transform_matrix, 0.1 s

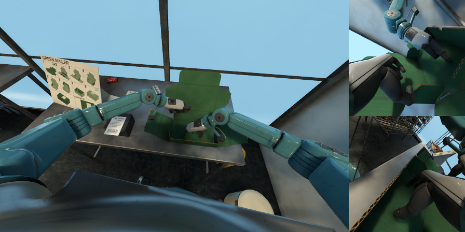R 422 -24 16, 6 0 -100, -8 100 0, 52, tips 14 1 124, 15 93 125, 6 44 74. L 517 56 88, 31 -24 -92, -15 94 -29, 27, tips 13 -18 106, 16 -78 108, 7 -43 74. Base. Head 11 53. Camera 108 14 596, 59 11 -80, 19 -98 0
right matrix: -0.995 -0.076 0.060 0.422 -0.076 0.997 0.003 -0.024 -0.060 -0.002 -0.998 0.016; gripper: 0.052; thumb: 0.014 0.001 0.124; index: 0.015 0.093 0.125; middle: 0.006 0.044 0.074
left matrix: -0.939 -0.145 0.311 0.517 -0.225 0.945 -0.238 0.056 -0.259 -0.293 -0.920 0.088; gripper: 0.027; thumb: 0.013 -0.018 0.106; index: 0.016 -0.078 0.108; middle: 0.007 -0.043 0.074
base: 0.000 0.000 0.000
head: 0.191 0.927

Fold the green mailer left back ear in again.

right matrix: -0.996 -0.070 0.053 0.421 -0.070 0.998 -0.005 -0.028 -0.053 -0.009 -0.999 0.005; gripper: 0.037; thumb: 0.019 0.008 0.125; index: 0.015 0.085 0.126
left matrix: -0.942 -0.150 0.300 0.496 -0.228 0.943 -0.242 0.055 -0.247 -0.297 -0.923 0.069; gripper: 0.030; thumb: 0.019 -0.015 0.107; middle: 0.007 -0.044 0.074
